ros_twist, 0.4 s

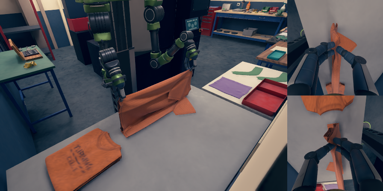R 399 -329 275, 0 0 -100, -100 7 0, 0, tips 0 -8 145, 12 3 146, -12 3 146. L 415 283 262, 0 0 -100, 99 -10 0, 1, tips 0 10 146, 12 -8 146, -12 -7 146. Base. Camera 1000 -645 762, -64 51 -58, 64 77 -3

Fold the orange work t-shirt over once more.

right_twist: {linear: {x: 0.006, y: 0.000, z: 0.037}, angular: {x: 0.02, y: 0.03, z: 0.00}}
right_gripper: {position: 0.000}
right_thumb: {thumb_x: 0.000, thumb_y: 0.000, thumb_z: 0.000}
right_index: {index_x: 0.000, index_y: 0.000, index_z: 0.000}
right_middle: {middle_x: 0.000, middle_y: 0.000, middle_z: 0.000}
left_twist: {linear: {x: 0.006, y: -0.002, z: 0.020}, angular: {x: 0.00, y: 0.05, z: -0.01}}
left_gripper: {position: 0.000}
left_thumb: {thumb_x: 0.000, thumb_y: 0.000, thumb_z: 0.000}
left_index: {index_x: 0.000, index_y: 0.000, index_z: 0.000}
left_middle: {middle_x: 0.000, middle_y: 0.000, middle_z: 0.000}
cmd_vel: {linear: {x: 0.000, y: 0.000}, angular: {z: 0.000}}
